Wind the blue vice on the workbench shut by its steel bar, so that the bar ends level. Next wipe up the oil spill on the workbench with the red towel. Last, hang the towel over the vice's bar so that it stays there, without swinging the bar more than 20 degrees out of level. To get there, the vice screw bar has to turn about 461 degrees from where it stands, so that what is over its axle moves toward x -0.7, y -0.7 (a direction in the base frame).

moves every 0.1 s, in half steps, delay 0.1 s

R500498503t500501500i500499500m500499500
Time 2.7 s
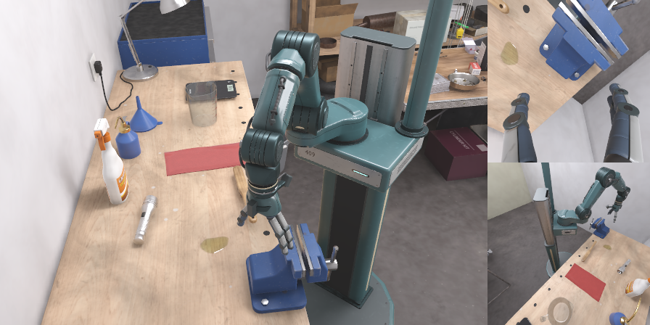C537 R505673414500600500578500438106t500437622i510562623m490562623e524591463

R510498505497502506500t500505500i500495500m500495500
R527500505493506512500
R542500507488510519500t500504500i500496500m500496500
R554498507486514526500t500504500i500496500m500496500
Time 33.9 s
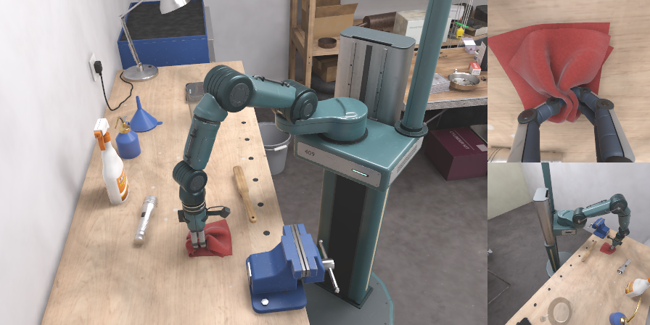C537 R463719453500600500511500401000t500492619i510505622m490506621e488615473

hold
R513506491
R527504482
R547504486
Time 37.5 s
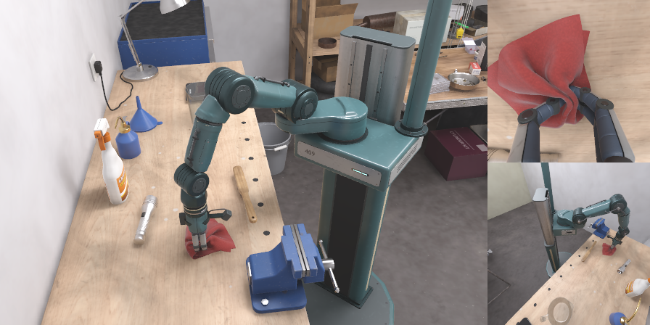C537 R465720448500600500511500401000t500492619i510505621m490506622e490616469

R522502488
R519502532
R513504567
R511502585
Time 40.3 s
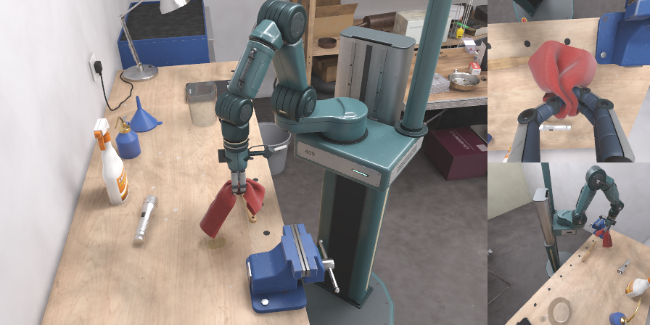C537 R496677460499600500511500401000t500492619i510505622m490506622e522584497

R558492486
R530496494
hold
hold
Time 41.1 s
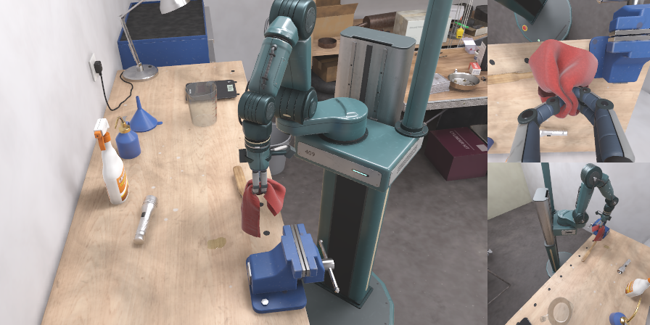C537 R504676458500600500511500401000t500492619i510505622m490506622e526584497

hold
hold
hold
hold
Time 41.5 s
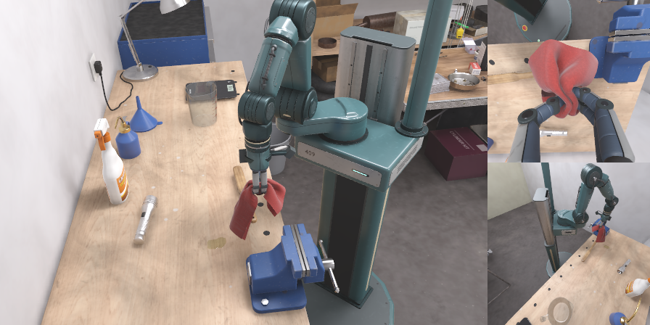C537 R504676458500600500511500401000t500492619i510505622m490506622e526584497

hold
hold
hold
hold
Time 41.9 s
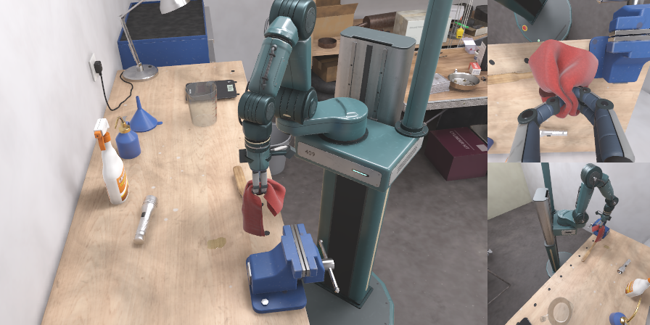C537 R504676458500600500511500401000t500492619i510505622m490506622e526584497

hold
hold
hold
hold
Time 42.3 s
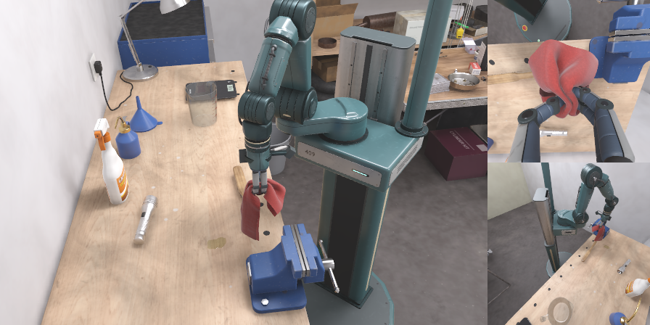C537 R504676458500600500511500401000t500492619i510505622m490506622e526584497

hold
hold
hold
hold
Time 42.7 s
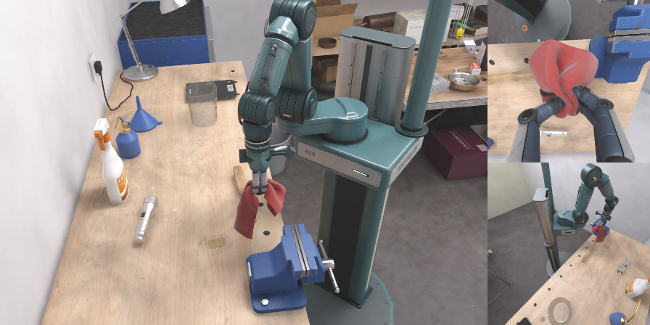C537 R504676458500600500511500401000t500492619i510505622m490506622e526584497

hold
hold
hold
hold
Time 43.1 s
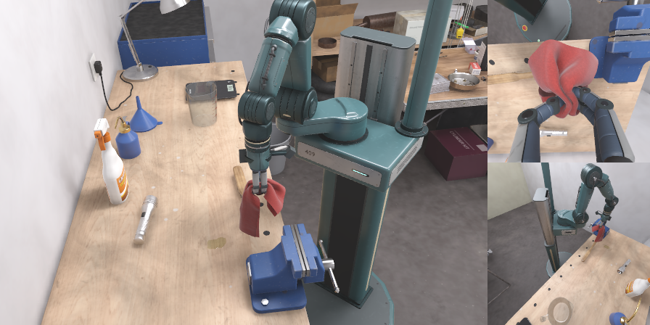C537 R504676458500600500511500401000t500492619i510505622m490506622e526584497

hold
hold
hold
hold
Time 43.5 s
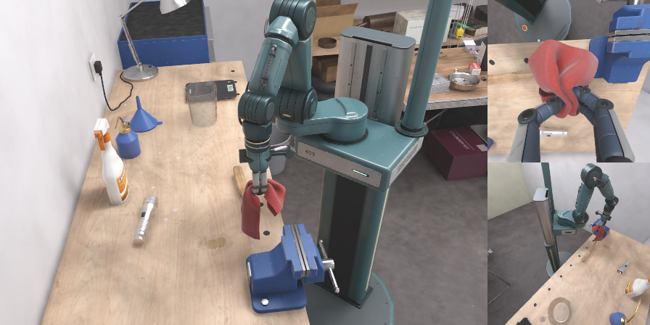C537 R504676458500600500511500401000t500492619i510505622m490506622e526584497

hold
hold
hold
hold
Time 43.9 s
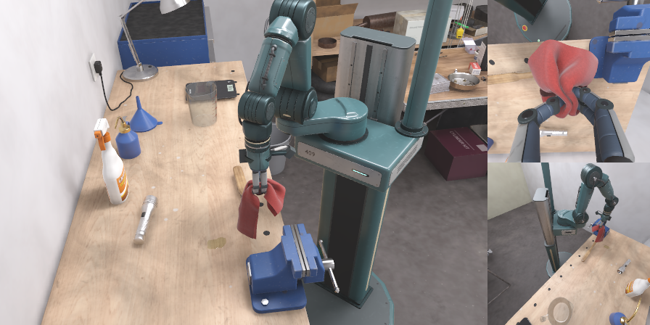C537 R504676458500600500511500401000t500492619i510505622m490506622e526584497

hold
hold
hold
hold
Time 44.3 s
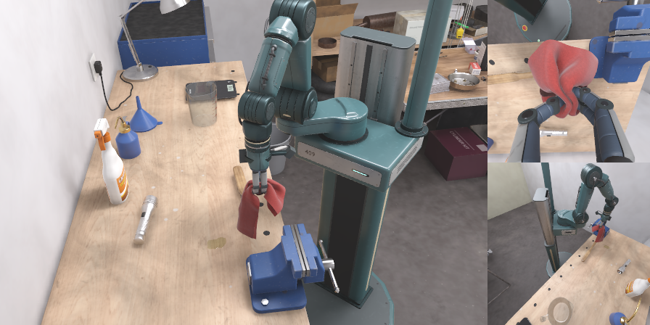C537 R504676458500600500511500401000t500492619i510505622m490506622e526584497

hold
hold
hold
hold
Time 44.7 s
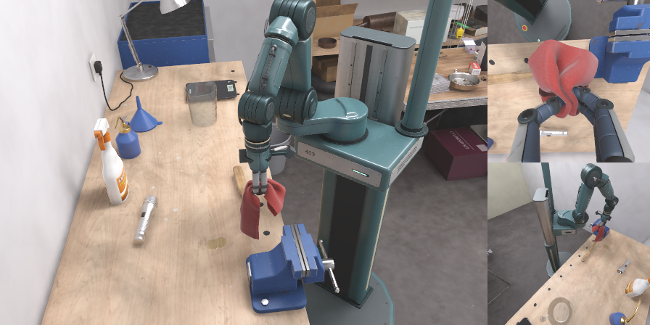C537 R504676458500600500511500401000t500492619i510505622m490506622e526584497

hold
hold
hold
hold
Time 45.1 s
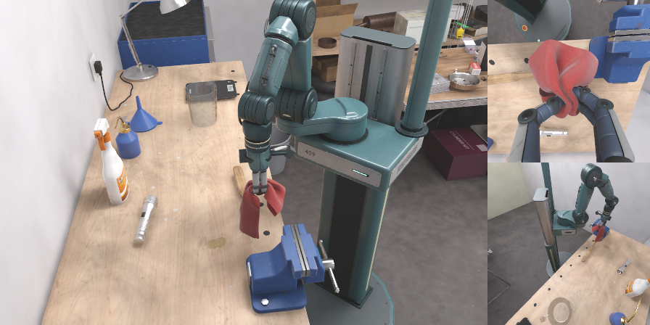C537 R504676458500600500511500401000t500492619i510505622m490506622e526584497

hold
R490526493
R475554485
R458570479
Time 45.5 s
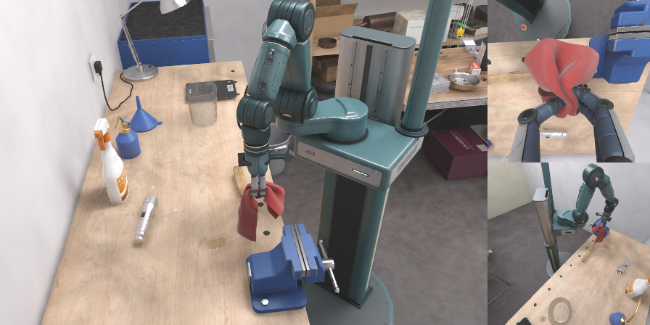C537 R501682456500600500511500401000t500492619i510505622m490506622e522585491

R446574477
R426562479
R409544484
R403536490
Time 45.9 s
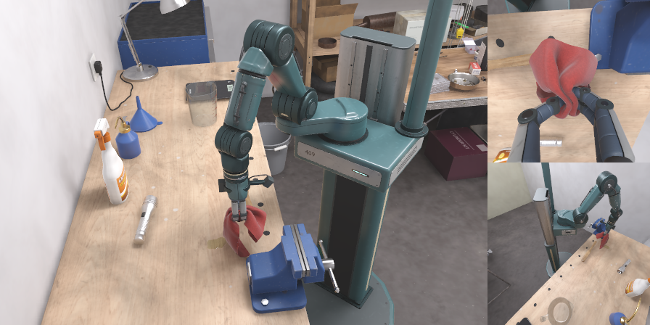C537 R485696451501600501511500401000t500492619i510505622m490506622e508594479

R407536491
R424548500
R446562512
R467570520
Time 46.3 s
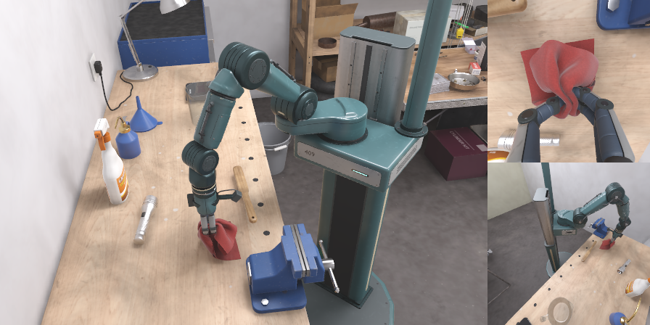C537 R470705451501600500511500401000t500492619i510505622m490506622e498602476

R482570522
R492556515
R498538507
R508520503
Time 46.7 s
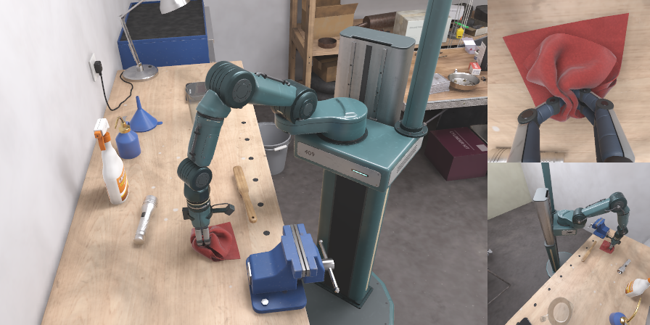C537 R465720455500600500511500401000t500492619i510505622m490506621e489614473

R517508501
R528508501
R542508501
R552508503
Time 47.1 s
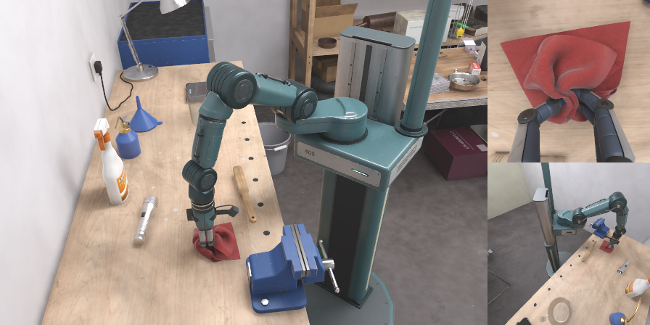C537 R470720455499600500511500401000t500492619i510505621m490506621e491612472

R555508506
R552508509
R548508510
R538508514
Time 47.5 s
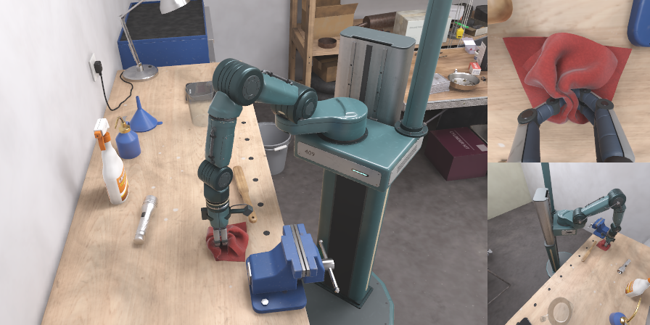C537 R479720456499600499511500401000t500492619i510505621m490506621e495609471

R525508515
R511508515
R497508514
R481508512
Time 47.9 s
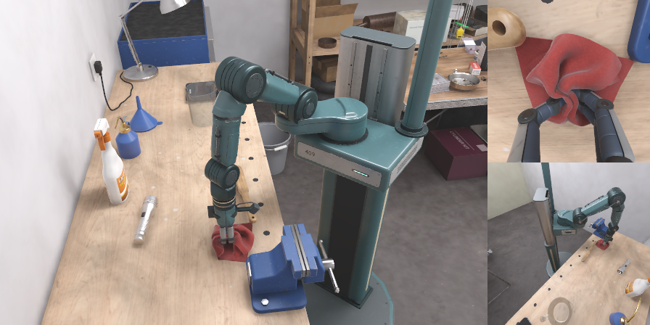C537 R481720457499600500511500401000t500492619i510505622m490506621e495609471

R467508509
R455508504
R449508498
R451508494
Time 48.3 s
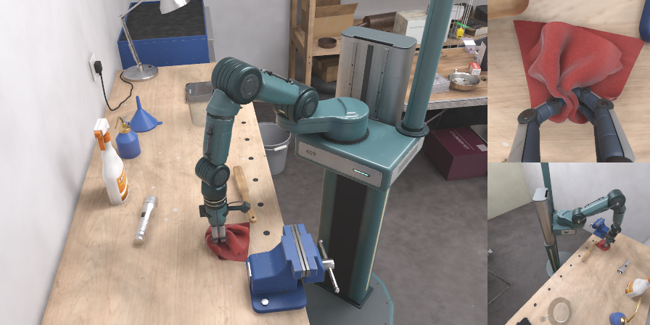C537 R473720458500600500511500401000t500492619i510505621m490506621e491611474

R456508492
R466508490
R479508489
R493508493
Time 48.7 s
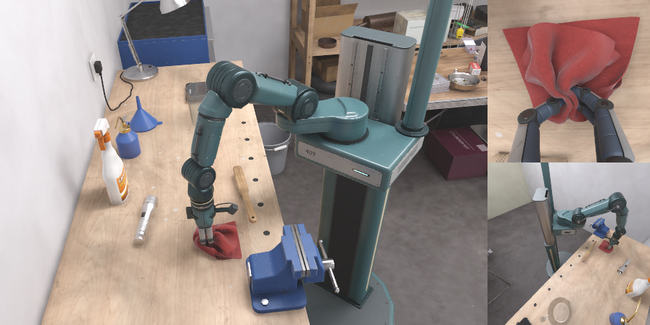C537 R467720456500600500511500401000t500492619i510505621m490506621e489613474

R506508497
R521508499
R537508501
R548506504
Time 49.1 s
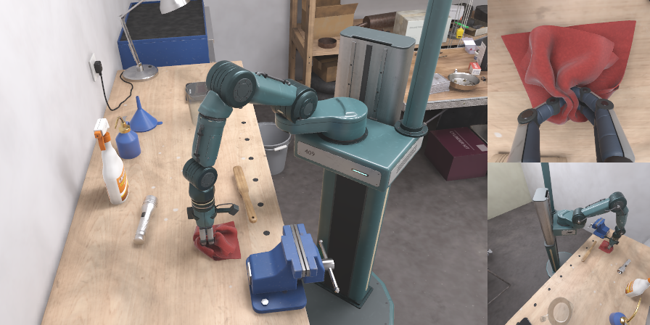C537 R469720456499600500511500401000t500492619i510505621m490506621e490612474

R555506506
R554508507
R549506506
R538506505
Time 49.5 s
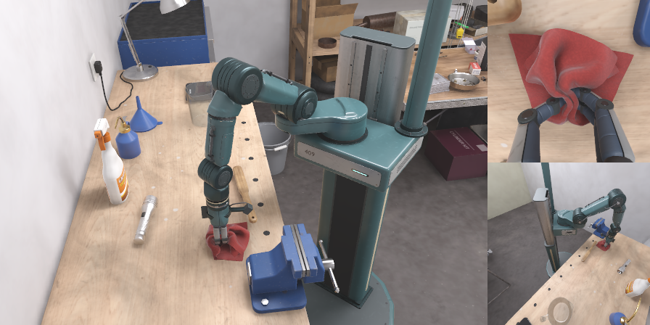C537 R479720457499600500511500401000t500492619i510505621m490506621e494609471

R525502504
R517478503e515484510
R510448502e526464528
R506420503
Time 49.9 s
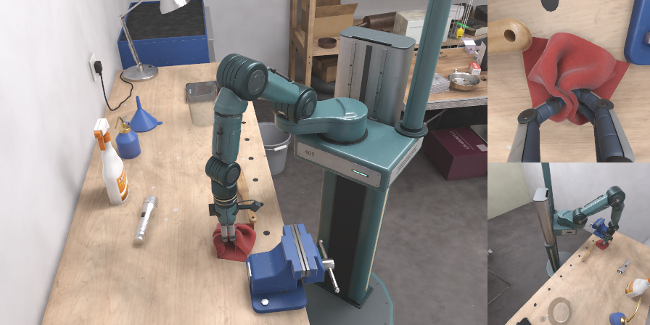C537 R482714457500600500511500401000t500492619i510505622m490506622e498605474

R503402503
R504396502
R508398500
R521402502
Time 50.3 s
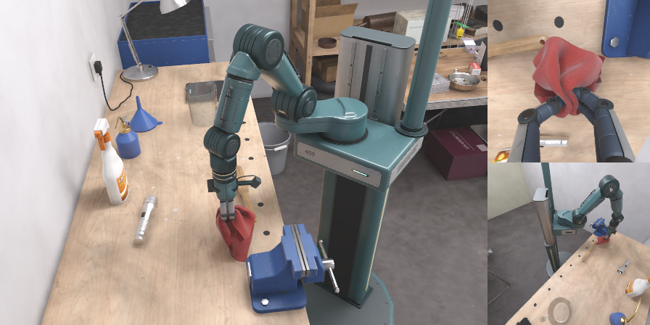C537 R483695457500600500511500401000t500492619i510505622m490506622e506594482

R538408503
R565432502
R583460504
R575480504
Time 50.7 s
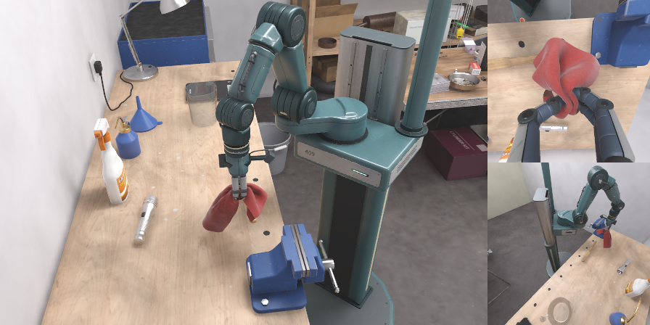C537 R496678458500600500511500401000t500492619i510505622m490506622e522585494

R555490503
R530496502
R510500502
hold
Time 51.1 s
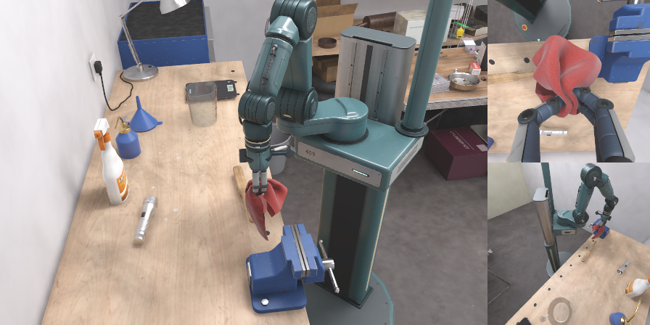C537 R504676458500600500511500401000t500492619i510505622m490506622e526584497

hold
hold
hold
hold
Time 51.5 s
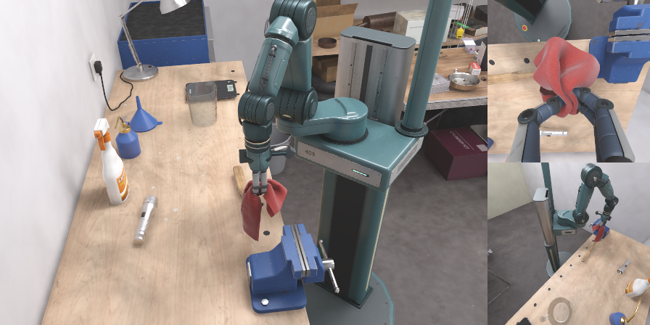C537 R504676458500600500511500401000t500492619i510505622m490506622e526584497

hold
hold
hold
hold
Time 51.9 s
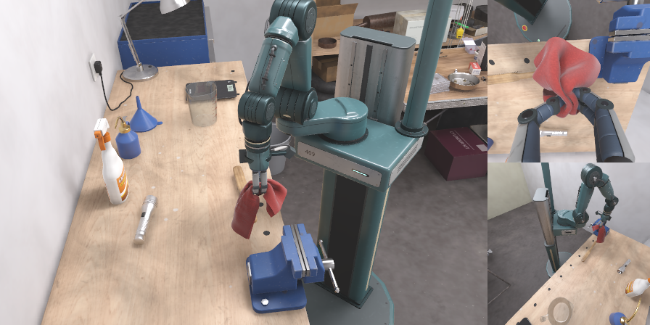C537 R503676458500600500511500401000t500492619i510505622m490506622e526584497

hold
hold
hold
hold
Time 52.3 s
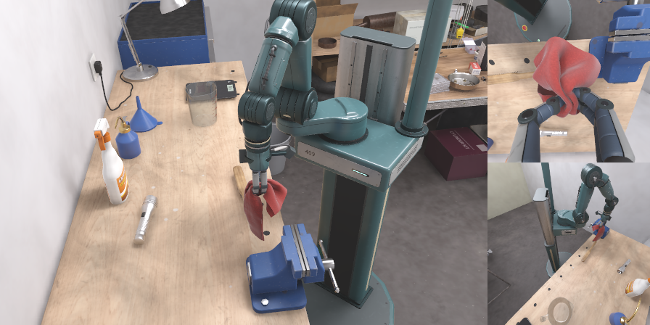C537 R504676458500600500511500401000t500492619i510505622m490506622e526584497

hold
hold
hold
hold
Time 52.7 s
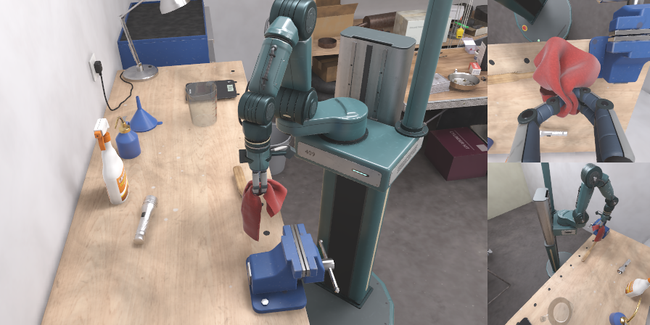C537 R504676458500600500511500401000t500492619i510505622m490506622e526584497

hold
hold
hold
hold
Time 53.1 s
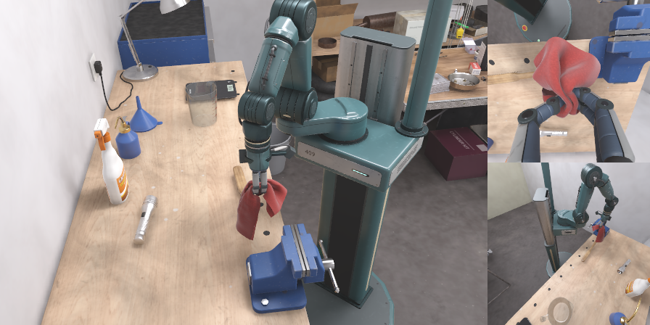C537 R503676458500600500511500401000t500492619i510505622m490506622e526584497

hold
hold
hold
hold
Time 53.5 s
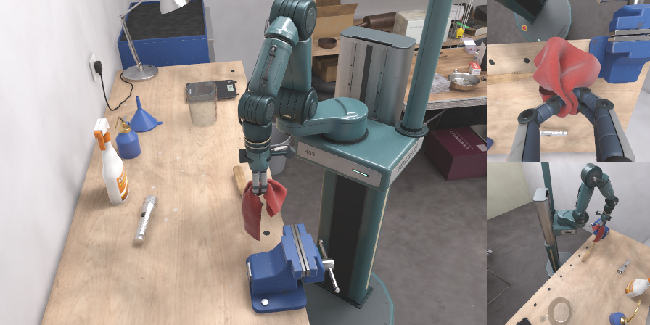C537 R504676458500600500511500401000t500492619i510505622m490506622e526584497

hold
hold
hold
hold
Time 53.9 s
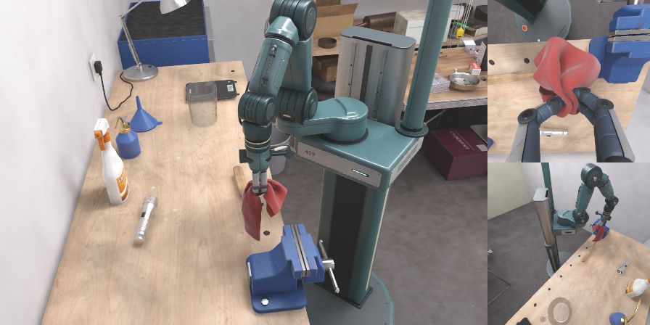C537 R504676458500600500511500401000t500492619i510505622m490506622e526584497

hold
hold
hold
hold
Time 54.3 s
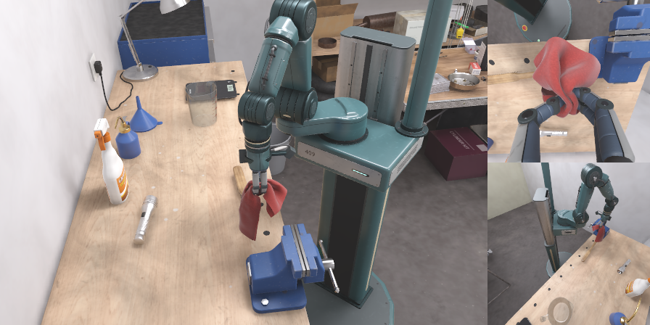C537 R504676458500600500511500401000t500492619i510505622m490506622e526584497

hold
hold
hold
hold
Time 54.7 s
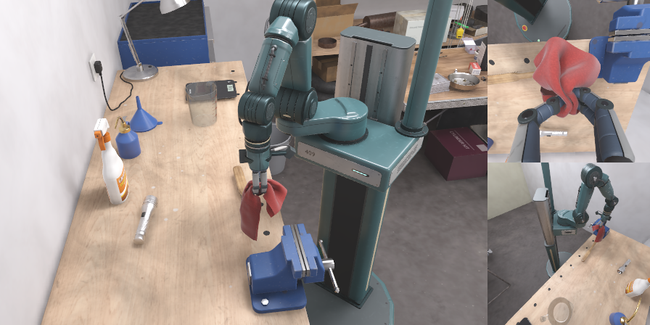C537 R503676458500600500511500401000t500492619i510505622m490506622e526584497

hold
hold
hold
hold
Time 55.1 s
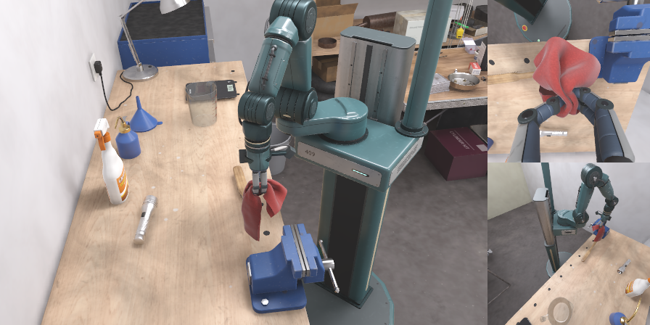C537 R504676458500600500511500401000t500492619i510505622m490506622e526584497

hold
hold
hold
hold
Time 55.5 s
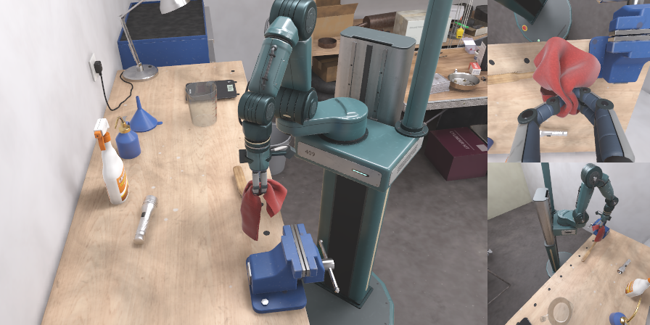C537 R504676458500600500511500401000t500492619i510505622m490506622e526584497

hold
hold
hold
hold
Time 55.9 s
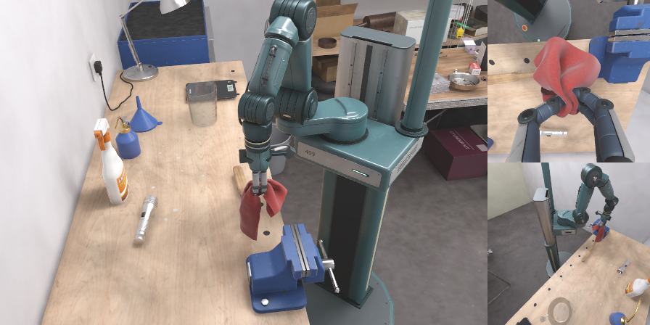C537 R504676458500600500511500401000t500492619i510505622m490506622e526584497

hold
hold
hold
hold
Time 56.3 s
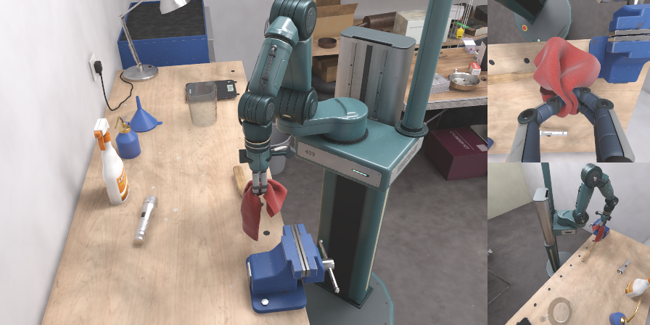C537 R504676458500600500511500401000t500492619i510505622m490506622e526584497

hold
hold
hold
hold
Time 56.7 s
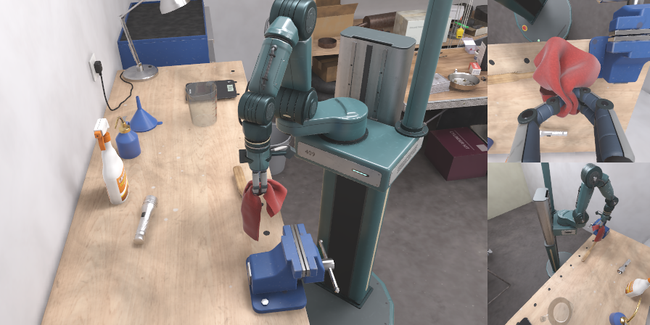C537 R504676458500600500511500401000t500492619i510505622m490506622e526584497

hold
hold
hold
hold
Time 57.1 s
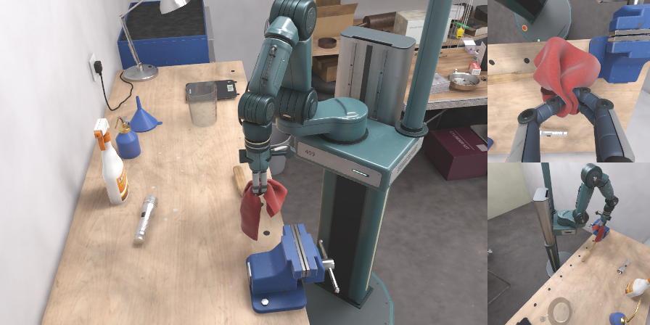C537 R504676458500600500511500401000t500492619i510505622m490506622e526584497

hold
hold
hold
hold
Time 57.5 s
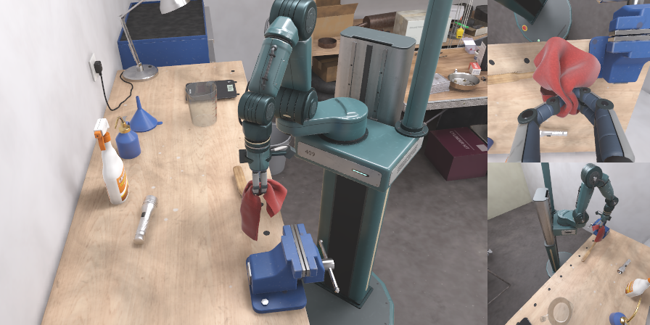C537 R504676458500600500511500401000t500492619i510505622m490506622e526584497

hold
hold
hold
hold
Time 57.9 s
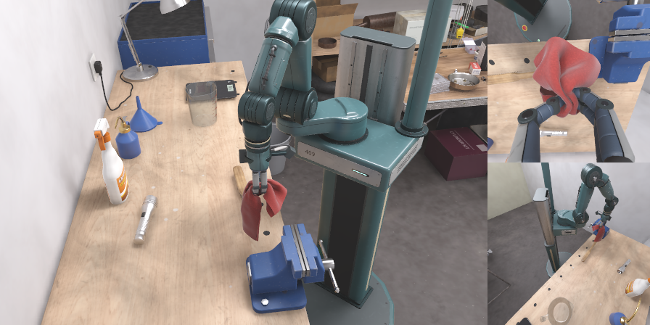C537 R504676458500600500511500401000t500492619i510505622m490506622e526584497

hold
hold
R528500504506500500500
R559504508513500502500e507500502
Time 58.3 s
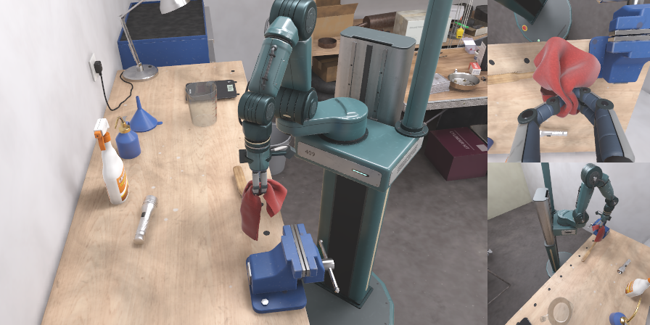C537 R506677458500600502511502401000t500492619i510505622m490506622e527584497

R582508508517500503500e506502497
R594510510520500501500e510504482
R600518510520500501500e514506465
R596528509521500502500e519510450
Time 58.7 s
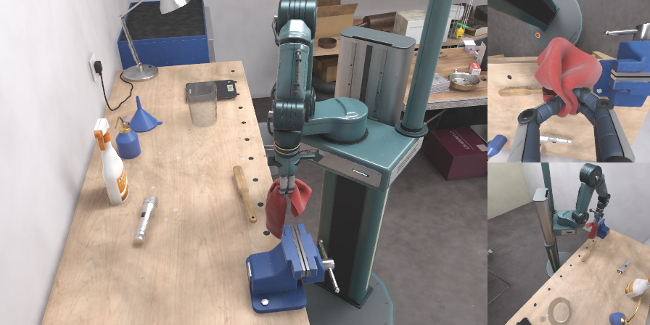C537 R525679460498599516511516402000t500492619i510505621m490506622e529584493

R579550508517500501500e523522431
R558574503513502499500e527530420
R531586495504502499500
R510584485496500498500
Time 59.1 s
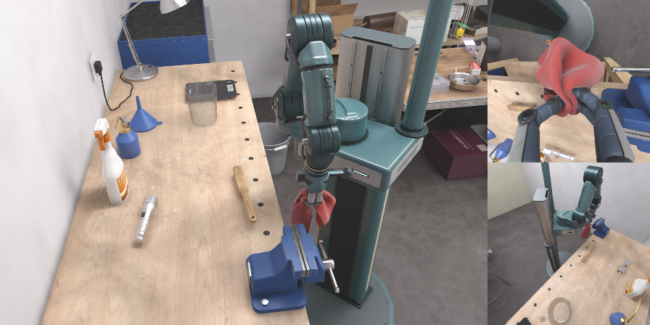C537 R538694460497597525510525404000t500492619i510505621m490506622e535590476

R500558467486500497500
R497530453480500497500
R502512449477500496500
R507504449479500498500
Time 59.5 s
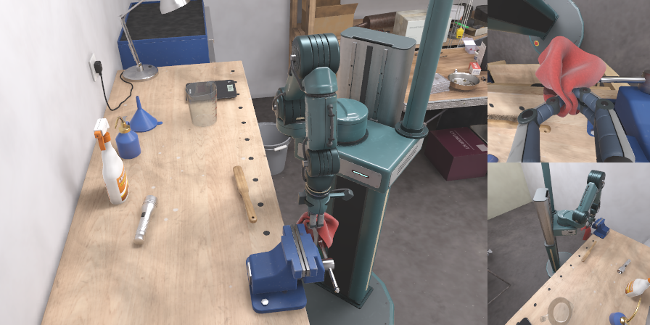C537 R538703451499599513511513401000t500492619i510505621m490506622e535595468

R516502455484500498500
R524502458489500500500
R528502460492500500500
R529502464493500498500
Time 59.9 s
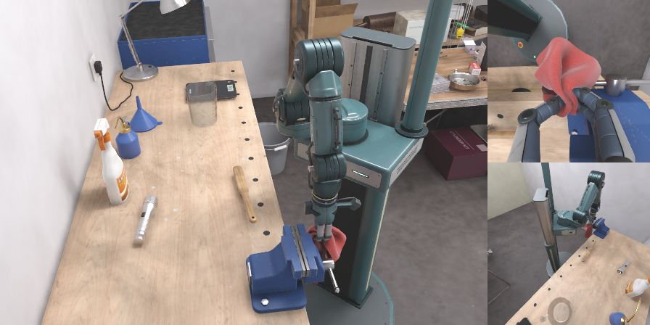C537 R543704440499600504511504401000t500492619i510505621m490506622e538597465

R529504467493500498500
R531508471493500498500
R530518483494500500500
R529526492
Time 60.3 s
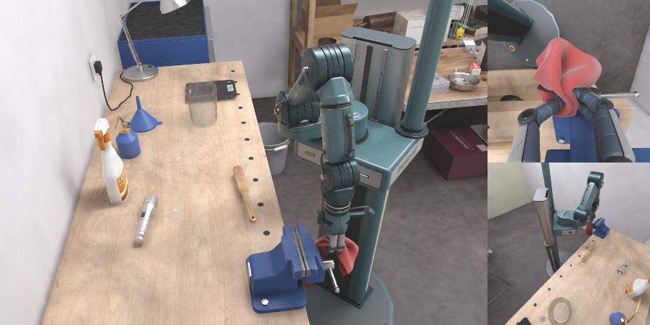C537 R550706434500600500511500401000t500492619i510505622m490506622e542599460

R526526498
R524524499
R514514500
hold
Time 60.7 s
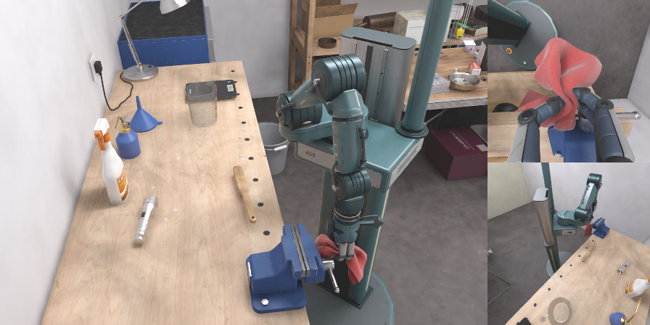C537 R555711433500600500511500401000t500492619i510505622m490506622e546603456

hold
hold
hold
R500500503
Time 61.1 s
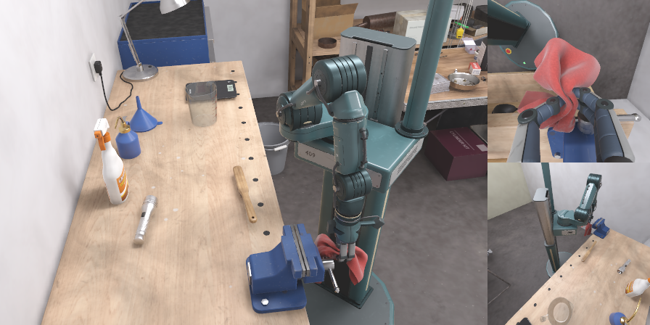C537 R555711433500600500511500401000t500492619i510505622m490506622e546602456

hold
hold
hold
hold
